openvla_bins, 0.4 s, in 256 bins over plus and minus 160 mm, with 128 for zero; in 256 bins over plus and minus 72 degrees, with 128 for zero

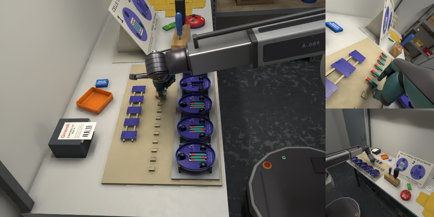R -3 -66 1115, 10 71 69, 9 -70 71, 7, tips 15 29 122, 15 66 123, 7 36 87, -8 32 79, -18 32 71. Base. Camera 778, -10 -72 -69

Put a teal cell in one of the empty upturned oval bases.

127 128 129 128 128 128 19 128 128 128 128 128 128 128 128 128 128 128 128 128 128 128 128 128 128
